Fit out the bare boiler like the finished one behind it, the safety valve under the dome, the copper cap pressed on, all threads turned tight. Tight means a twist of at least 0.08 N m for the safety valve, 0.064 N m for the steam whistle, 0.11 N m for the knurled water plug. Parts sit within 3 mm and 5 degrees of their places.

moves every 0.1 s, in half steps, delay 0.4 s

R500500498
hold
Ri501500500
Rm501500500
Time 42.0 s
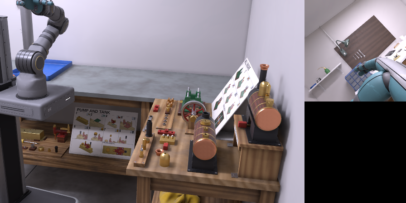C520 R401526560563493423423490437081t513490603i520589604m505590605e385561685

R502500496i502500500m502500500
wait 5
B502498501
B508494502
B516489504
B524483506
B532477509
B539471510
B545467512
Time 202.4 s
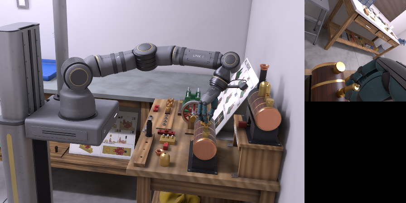C520 R552616530500600500416500446006t511528604i520546605m505546606e497572570

R500500498500500502500t502505499i499497499m500497499
R500500498500498502500t499500500i500501500m500501500
R502500498500464500500t500499500i500501500
R502500498500416500500t500499500i500502500m500502500e462472611
R500498500500376500500t501498500i500502500m500502500
R500498500498358502500t501496500i500505500m500504499
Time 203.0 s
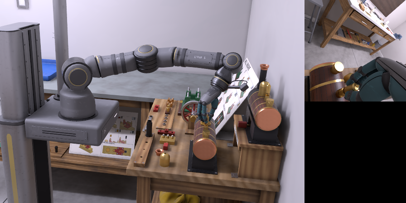C520 R552616530501600500414500449006t511528604i520547605m505546606e498573566

R498498500498352502500t501496500i500506500m500506499
R498500500498352502500t501499500e409412561
R498500502498352502500t501501500m501502500
R498502500496352502500t501501500
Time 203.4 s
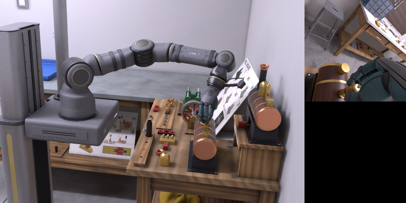C520 R553616530501600501440502420011t510526604i520549605m505550606e493569580

R500502500498362500500
R500504498498378500500t501500500
R502500500500390498500
R502496500500400498500
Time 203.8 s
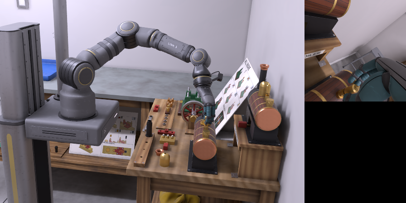C520 R553616530500600502524502403019t511523604i520554605m505555605e477554593

R502490498500406498500e476468369
R502490498500410498500e489490400
R504494498500398498500e509508416
R504498500502378498500
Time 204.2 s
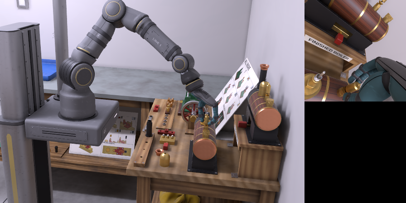C520 R552618530498600501586502448018t512524604i520555605m506555605e468532572

R504498498504362498500
R502498500504354500500
R500500498504354500500
R498502498502354502500
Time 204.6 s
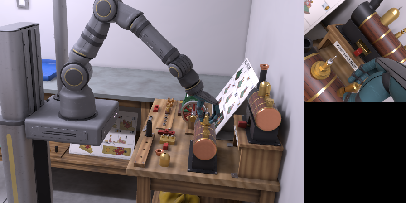C520 R552617530499600499600501504018t513524604i520555605m506555605e464529552

R498502496502386502500
R498502496502434502500
R498500498
hold
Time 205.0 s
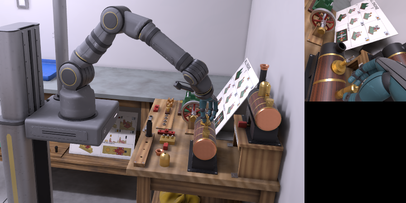C520 R553616531500600499562501578019t513524604i520555605m506555605e474537539

hold
Ri500499500m500499500
R500500500500502500500t500504500i500495500m500495500
R500500500500504498500i500495500
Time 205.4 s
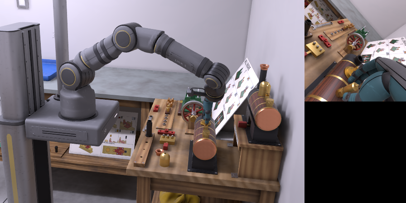C520 R552616530500600500515500599019t513524604i520555605m506555605e483548534

R500500500500506498500t500504500i500494500m500495500
R500498500500506500500t500499500i500494500m500495500
R500498500500506500500i500494500m500495500
R500500500500506500500t500501500i500498500m500499500
R500500498500506500500t501509498i499497498m499498498
